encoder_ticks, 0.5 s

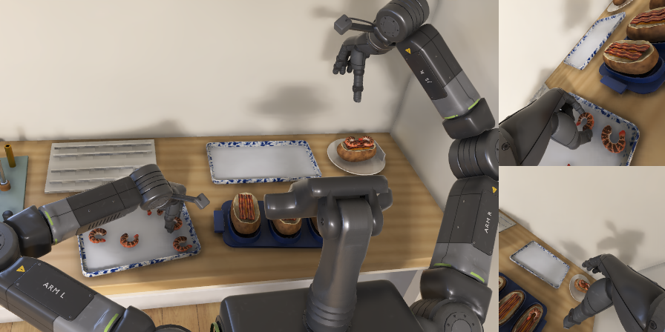R joints 133 31 -74 69 -98 103 -143, 560 -201 1227, 0 0 -100, 100 0 0, 96, tips 15 -12 123, 21 106 124, 4 106 125, -13 107 122, -28 104 102. L joints 114 57 -102 119 71 -58 46, 502 176 892, 0 -1 -100, -92 40 -1, 19, tips 15 -22 124, 15 -70 126, 6 -43 69, -10 -40 61, -21 -40 55. Torso joints 185. Base. Camera -295 252 1732, 74 -22 -63, -20 -97 11
3561,2405,1210,2836,935,3218,417,96,15,-12,123,21,106,124,4,106,125,-13,107,122,-28,104,102,3342,2696,892,3403,2860,1386,2571,19,15,-22,124,15,-70,126,6,-43,69,-10,-40,61,-21,-40,55,185,0,0,2048

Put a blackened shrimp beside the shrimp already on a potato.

3562,2404,1210,2835,935,3218,416,96,15,-12,123,21,106,124,4,106,125,-13,107,122,-28,104,102,3390,2693,894,3395,2913,1366,2552,5,15,-30,123,16,-63,124,6,-43,64,-10,-41,57,-21,-40,52,184,0,0,2048
